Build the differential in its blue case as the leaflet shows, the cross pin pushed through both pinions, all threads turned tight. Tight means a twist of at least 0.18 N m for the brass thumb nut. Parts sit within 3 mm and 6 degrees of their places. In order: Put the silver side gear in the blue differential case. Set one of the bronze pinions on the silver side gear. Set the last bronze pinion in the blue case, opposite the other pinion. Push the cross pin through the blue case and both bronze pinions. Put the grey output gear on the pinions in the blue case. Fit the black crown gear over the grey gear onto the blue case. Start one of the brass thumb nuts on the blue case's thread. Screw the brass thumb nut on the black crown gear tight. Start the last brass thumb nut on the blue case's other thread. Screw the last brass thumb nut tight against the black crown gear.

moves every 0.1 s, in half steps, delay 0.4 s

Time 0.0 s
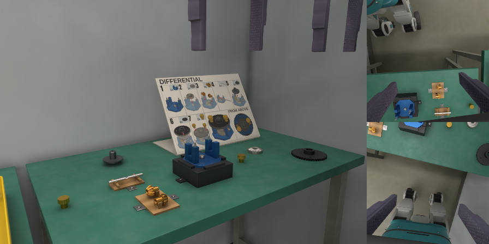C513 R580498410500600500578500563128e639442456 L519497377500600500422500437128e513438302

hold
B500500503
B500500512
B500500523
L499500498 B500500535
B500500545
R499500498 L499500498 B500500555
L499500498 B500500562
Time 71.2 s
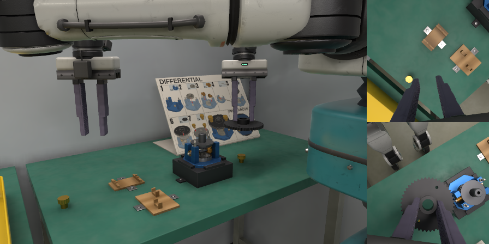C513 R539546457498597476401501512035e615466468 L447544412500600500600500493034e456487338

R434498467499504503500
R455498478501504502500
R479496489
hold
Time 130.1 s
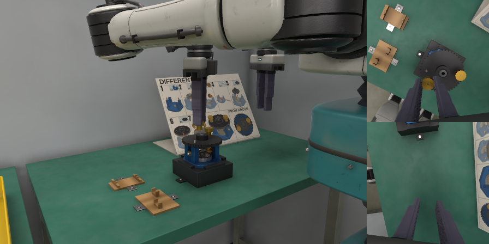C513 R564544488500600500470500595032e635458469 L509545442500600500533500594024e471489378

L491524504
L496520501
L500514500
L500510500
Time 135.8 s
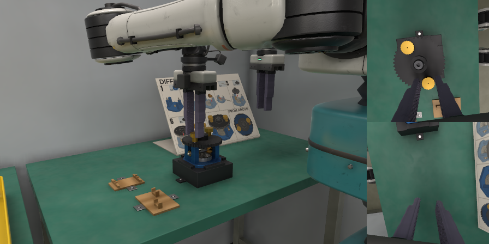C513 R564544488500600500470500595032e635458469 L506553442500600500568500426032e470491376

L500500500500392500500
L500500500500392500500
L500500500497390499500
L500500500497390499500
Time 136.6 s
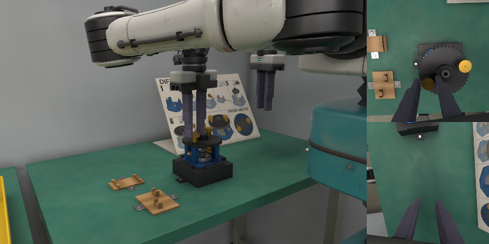C513 R564544488500600500470500595032e635458469 L506553442501600500569500572032e470492376

L500500500500392500500
L500500500500398500500
L500500500500436500500
hold
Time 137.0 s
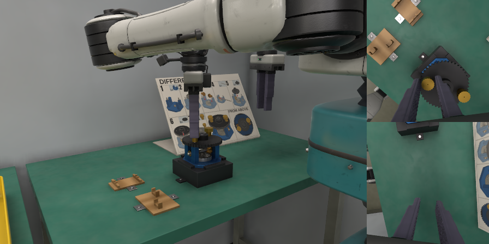C513 R564544488500600500470500595032e635458469 L506553442501600500494500600032e471493376

hold
L500500500498500501497
hold
L500500500500500500500
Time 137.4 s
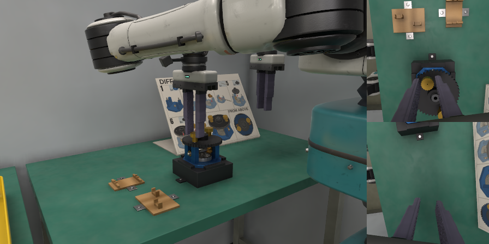C513 R564544488500600500470500595032e635458469 L506553443500600500433500574032e471495376

hold
L500500500500500500497
hold
L500500500500500500497
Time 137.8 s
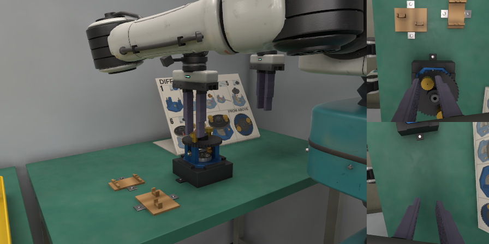C513 R564544488500600500470500595032e635458469 L506553443500600500432500573032e471494377

hold
hold
hold
L498500501500546500500
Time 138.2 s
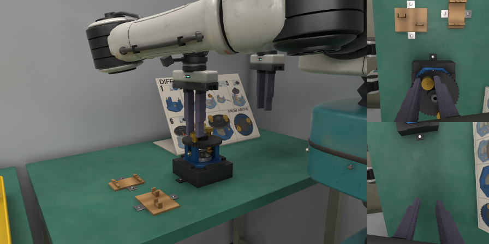C513 R564544488500600500470500595032e635458469 L506553442500600500432501573025e471495377

L498500501502592499500
L498500501502608499500
L498500501500608500500
L498500501501608502500
L498500501503608501500
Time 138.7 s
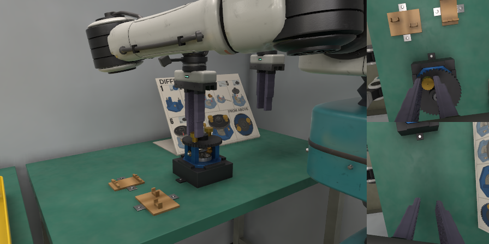C513 R564544488500600500470500595032e635458469 L506553442501600500451501587025e471494376

L498500501502608499500
L498500501500610500500
L498500501501610502500
L498500501503608501500
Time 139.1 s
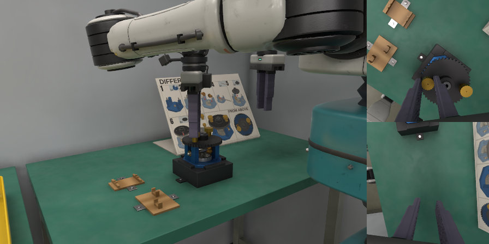C513 R564544488500600500470500595032e635458469 L506553442500600500530500596025e471493376

L498500501502608499500
L498500501500608500500
L498500501500608500500
L498500501502610499500
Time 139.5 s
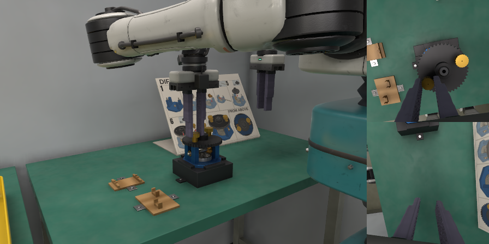C513 R564544488500600500470500595032e635458469 L506553442500600500590500543025e471493376

L498500501502610499500
L498500501501608502500
L498500501501608502500
L498500501502608499500
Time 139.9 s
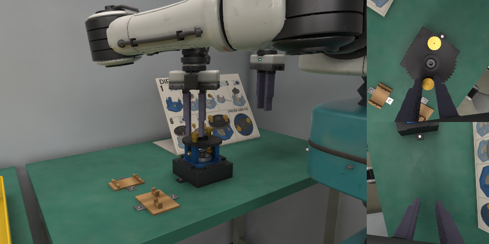C513 R564544488500600500470500595032e635458469 L506553442501600500593499464025e471492376

L498500501502608499500
L498500501501610502500
L498500501501610502500
L498500501500608500500
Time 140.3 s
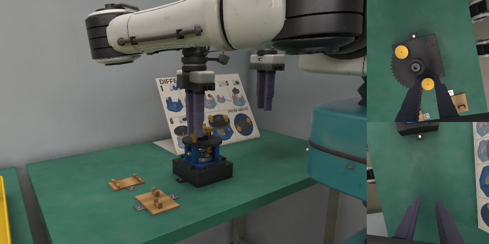C513 R565544488500600500470500595032e635458469 L506553442501600500537499407025e471491376

L498500501502608499500
L498500501502608499500
L498498501501608502500
L498498501501608502500
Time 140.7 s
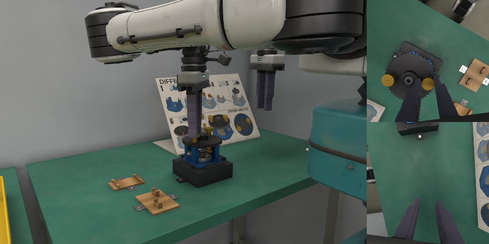C513 R564544488500600500470500595032e635458469 L506553442501600500458500409025e470491376

L498498501502610499500
L498498501502602499507
L498498501501564502500
hold
